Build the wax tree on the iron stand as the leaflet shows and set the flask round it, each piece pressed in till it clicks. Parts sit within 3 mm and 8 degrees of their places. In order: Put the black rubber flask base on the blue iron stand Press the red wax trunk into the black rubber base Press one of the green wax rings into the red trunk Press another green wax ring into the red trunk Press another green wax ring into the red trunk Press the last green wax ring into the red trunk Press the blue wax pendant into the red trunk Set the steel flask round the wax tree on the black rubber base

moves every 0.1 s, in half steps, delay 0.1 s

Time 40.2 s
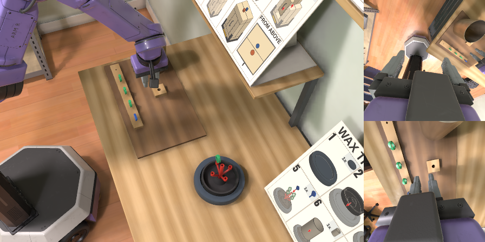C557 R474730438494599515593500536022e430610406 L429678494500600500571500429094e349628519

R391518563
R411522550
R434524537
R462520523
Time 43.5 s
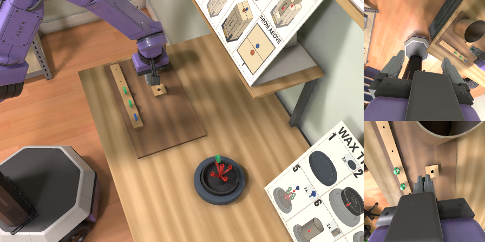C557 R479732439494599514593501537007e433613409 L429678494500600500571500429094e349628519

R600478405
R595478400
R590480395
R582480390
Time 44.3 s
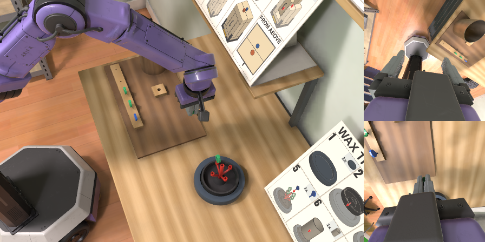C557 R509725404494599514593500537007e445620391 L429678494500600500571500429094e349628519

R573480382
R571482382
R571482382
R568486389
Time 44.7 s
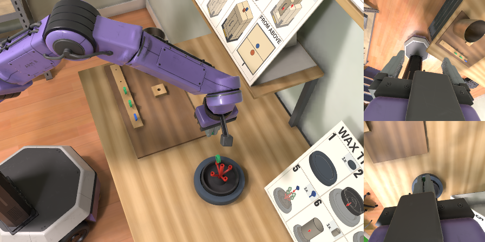C557 R522722385494599514593500537007e451626382 L429678494500600500571500429094e349628519

R562490400
R547500422
R533508446
R518508469
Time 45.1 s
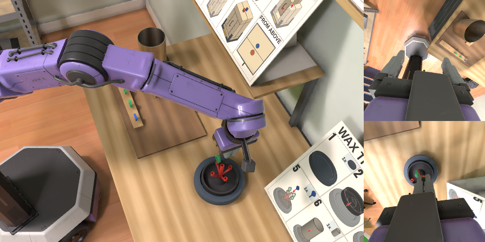C557 R531721369494599514593501537007e456637374 L429678494500600500571500429094e349628519

hold
hold
hold
hold
R500512502
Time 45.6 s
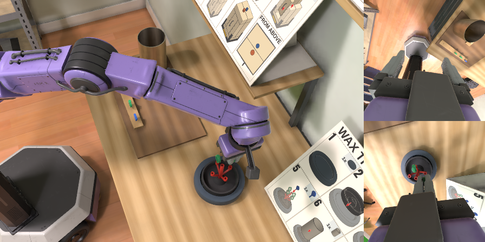C557 R533722366495599513593500537007e458640373 L429678494500600500571500429094e349628519

R500526502
R500534502
R500536500
R500530500
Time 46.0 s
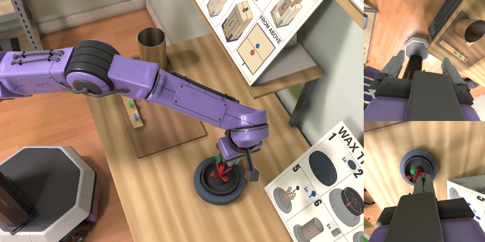C557 R533726366494599513593500537007e458642373 L429678494500600500571500429094e349628519

R500524500
R500520502
R500518500
hold
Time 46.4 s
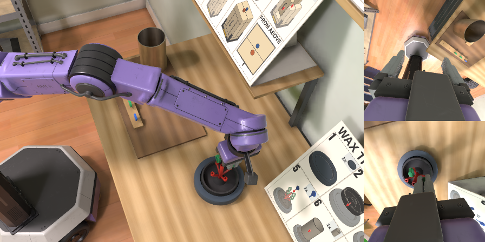C557 R533730367494599513593500537007e459644373 L429678494500600500571500429094e349628519

R498508500
hold
hold
hold
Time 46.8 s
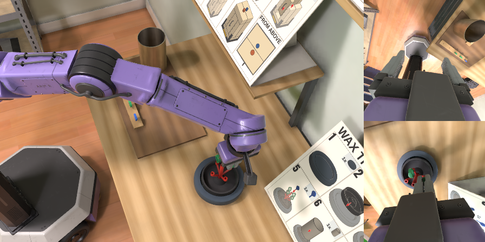C557 R533730367495599513593500537007e459644373 L429678494500600500571500429094e349628519

R502502500500500500500
hold
hold
hold
R500500500
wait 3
R500500500500500500515
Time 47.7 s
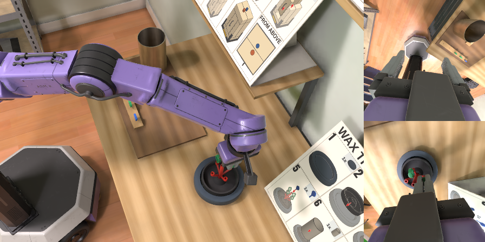C557 R533730367495599513593500537007e459644373 L429678494500600500571500429094e349628519

R500500500500500500511
hold
R500500500
R500498500
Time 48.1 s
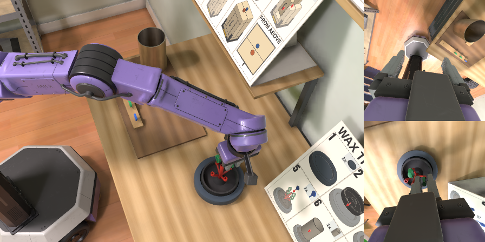C557 R533730367495599513593500537018e459644373 L429678494500600500571500429094e349628519

R498488500
R498470500
R495438503
R486410513
R463404537
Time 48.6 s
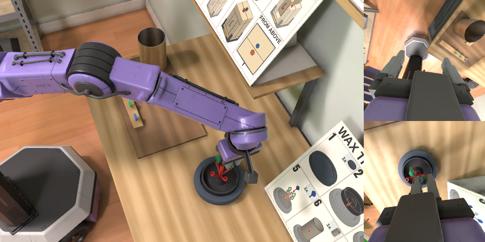C557 R533726367495599513593500537018e458642373 L429678494500600500571500429094e349628519

R435418559
R413452578
R399484590498500502504
R394512595e438424546
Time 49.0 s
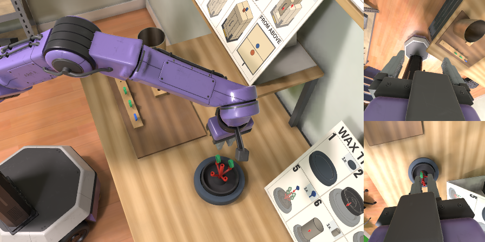C557 R525713375496599513593499537018e450627375 L429678494500600500571500429094e349628519

R394526597500500502500e445436549
R394534597
R395534599
R392534597
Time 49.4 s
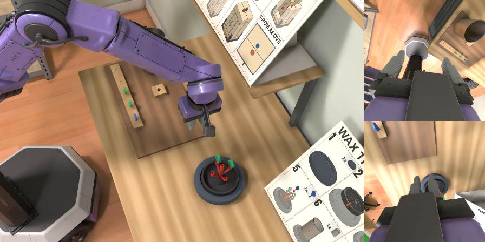C557 R508715390495599513593500537022e440615383 L429678494500600500571500429094e349628519

R395534599
R394534597
R396534596
R394534597e464482551
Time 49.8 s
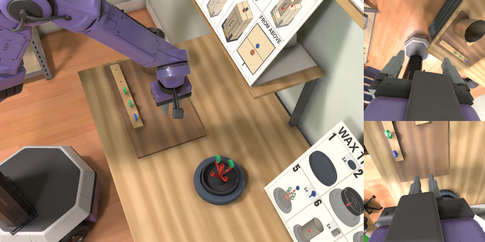C557 R491721407495599513593500537022e433609390 L429678494500600500571500429094e349628519

R394534597
R396536596
R398536594
R405536588
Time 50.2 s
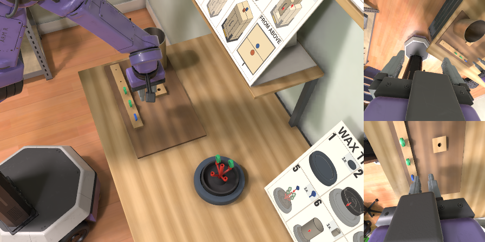C557 R473727423495599513593500537022e427606398 L429678494500600500571500429094e349628519

R417536578
R435534559
R456530540
R476520522
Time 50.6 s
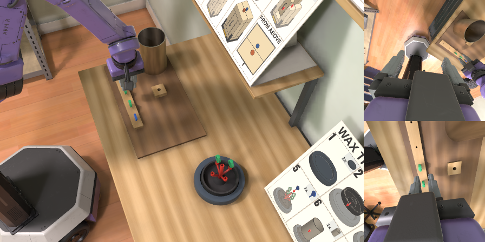C557 R459733436495599513593500537022e424607406 L429678494500600500571500429094e349628519

R490510510
hold
hold
R500502500
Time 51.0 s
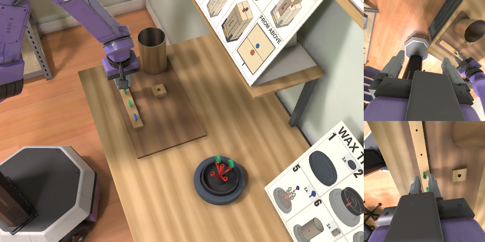C557 R456735439495599513593500537022e425607408 L429678494500600500571500429094e349628519

R500512502
R500522502
R500534502
R500540502
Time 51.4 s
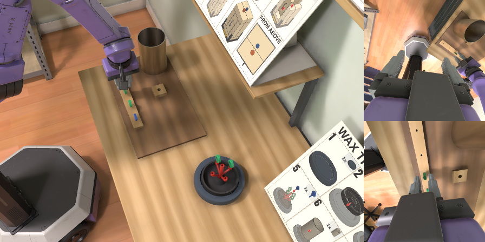C557 R456737439495599513593500537022e427608409 L429678494500600500571500429094e349628519

R498538500
R498532500
R500520500
hold
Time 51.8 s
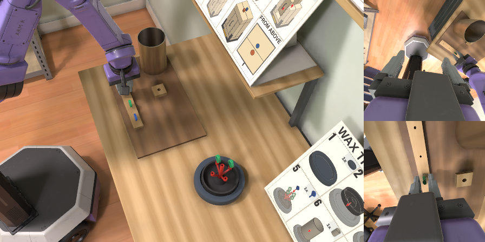C557 R456743439495599513593500537022e432612410 L429678494500600500571500429094e349628519

hold
R500500500500500500478
hold
hold
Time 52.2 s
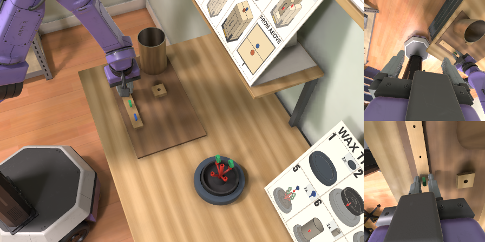C557 R456745439495599513593500537013e433613411 L429678494500600500571500429094e349628519

hold
R500498500
R500486500
R502468498e469480499
R510446488e454468485
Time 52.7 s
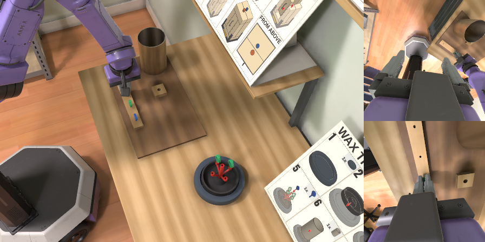C557 R456744439495599513593500537007e433613411 L429678494500600500571500429094e349628519

R522430471e448462470
R545428443
R567438420
R583456400
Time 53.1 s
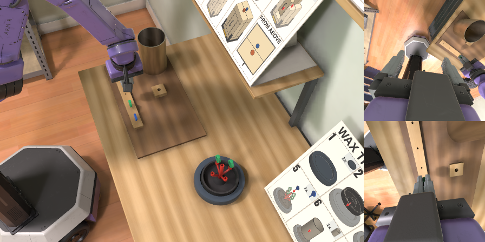C557 R460733433495599514593500537007e426607406 L429678495500600500571500429094e349628519

R589470393
R592478388
R592482388
R592484386e533518454
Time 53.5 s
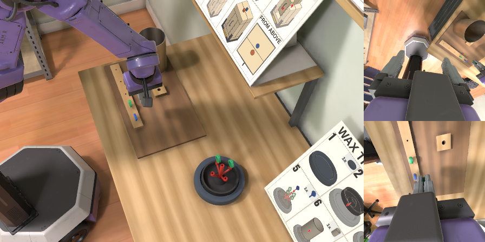C557 R475727416494599514593500537007e428606395 L429678494500600500571500429094e349628519

R594484385
R594484385e538526469
R594484387e542530475
R594484387e545534472
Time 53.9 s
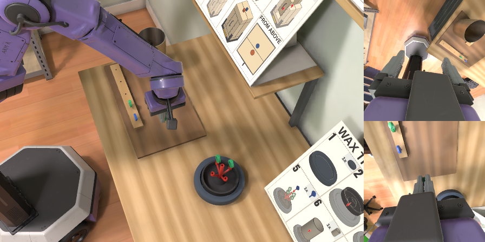C557 R491724398494599514593500537007e433610387 L429678494500600500571500429094e349628519

R592484388
R592484386
R592486388
R587490393
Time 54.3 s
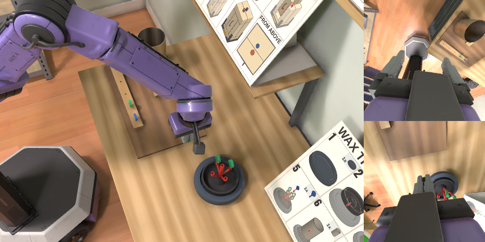C557 R506721379494599514593500537007e441616381 L429678494500600500571500429094e349628519

R579494403
R563504425
R544510447
R524510470
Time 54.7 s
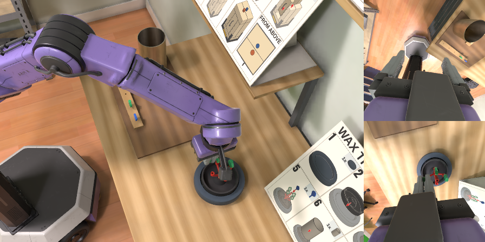C557 R519721364494599514593501537007e448626373 L429678494500600500571500429094e349628519

hold
hold
hold
R500500500
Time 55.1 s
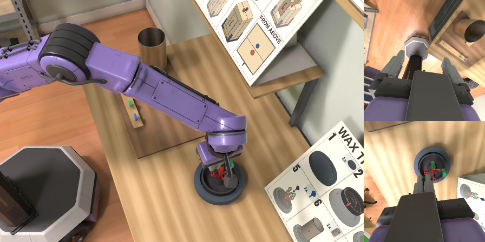C557 R521722362495599513593500537007e450629371 L429678494500600500571500429094e349628519

hold
R502506502
R502518502
R502528502
R502534502
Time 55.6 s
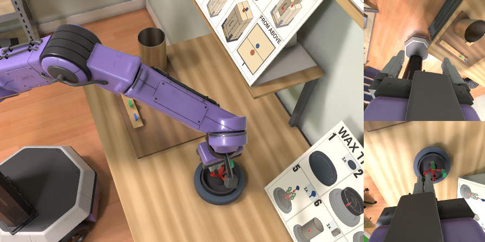C557 R521723362494599513593500537007e451630371 L429678494500600500571500429094e349628519

R500532502
R500528500
R498524500
R498520500
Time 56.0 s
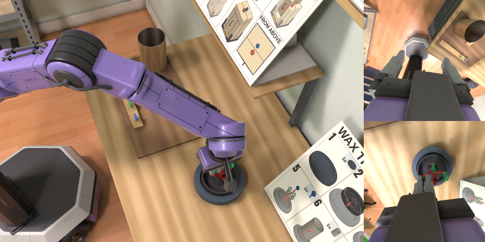C557 R521729362494599513593500537007e453633370 L429678494500600500571500429094e349628519

R500516500
hold
hold
hold
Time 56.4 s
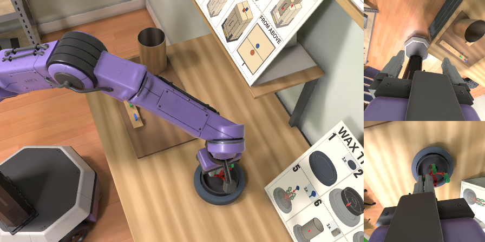C557 R521730362495599513593500537007e453634370 L429678494500600500571500429094e349628519

hold
R502502500500500500500
hold
hold
hold
R500500500
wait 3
R500500500500500500515
R500500500500500500511
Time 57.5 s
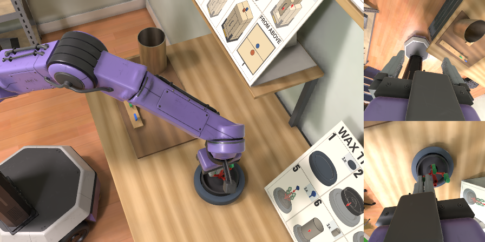C557 R521730362495599513593500537007e453634370 L429678494500600500571500429094e349628519

hold
hold
R500498500
R500488500
R498472500
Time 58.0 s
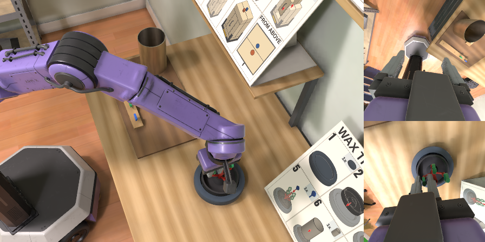C557 R521730362495599513593500537018e453634370 L429678494500600500571500429094e349628519

R497440505
R488416511
R468408533e459432536
R445418557e452420570
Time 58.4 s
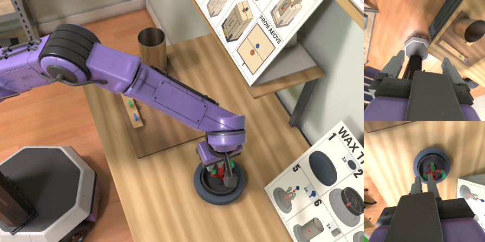C557 R521721363495599513593499537018e450629371 L429678494500600500571500429094e349628519

R425452580e447422587
R414486592498502502504
R409516598
R407530598500500502500
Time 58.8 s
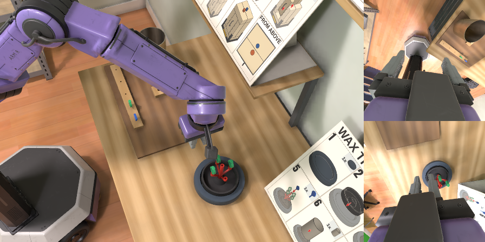C557 R509713376495599513593500537022e442617382 L429678495500600500571500429094e349628519

R404538597
R405540599e457468548
R405538599e460474550
R407538598e462478549
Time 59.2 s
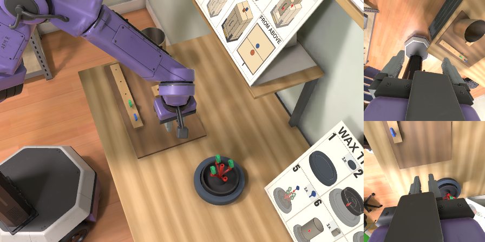C557 R493719392495599513593500537022e434610390 L429678494500600500571500429094e349628519

R407538598e465482545
R408538596e466486542
R408540596e470490541
R410540593e474494540
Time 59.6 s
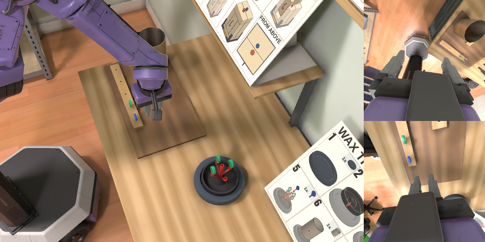C557 R478725408495599513593500537022e428607399 L429678494500600500571500429094e349628519

R415540588
R426538575
R445536557
R463532539
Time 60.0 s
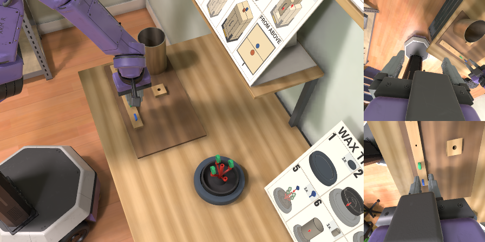C557 R464732422495599512593500537022e424606405 L429678495500600500571500429094e349628519

R482520520
R492510508
hold
hold
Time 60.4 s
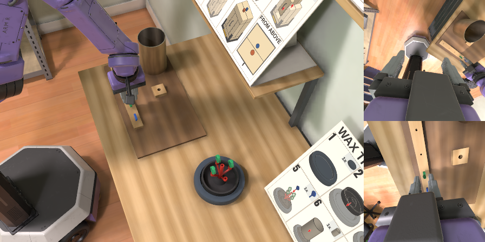C557 R461735426495599513593500537022e425607407 L429678494500600500571500429094e349628519

hold
R500502500
R500512502
R498522502
R498534502
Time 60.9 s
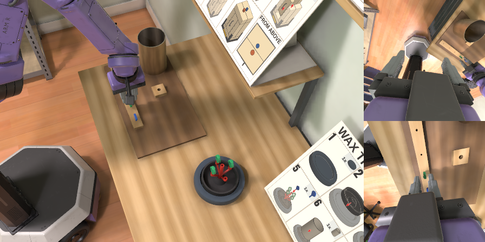C557 R461736426495599513593500537022e426607407 L429678494500600500571500429094e349628519

R500540502
R500538502
R500532500
R500520500
